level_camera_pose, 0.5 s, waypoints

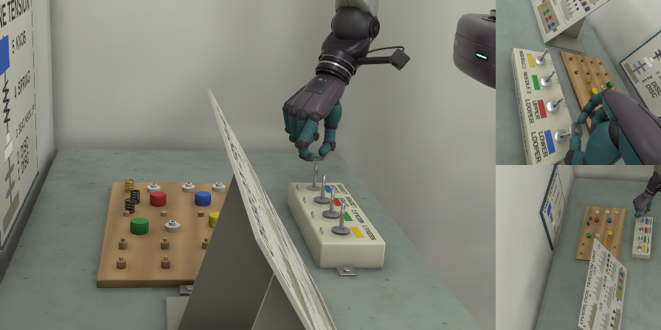R 127 346 1126, -1 100 -1, -62 -1 -79, 11, tips 18 28 107, 18 64 109, 6 45 63, -10 42 56, -22 42 51. Base. Camera 423, 2 30 95, 100 -5 0
R532586531499600499438499421011t500500500i500500500m500500500r500500500l500500500 B500500500

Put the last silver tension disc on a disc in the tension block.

R532587531500600500438500421000t499503498i501494498m500499501
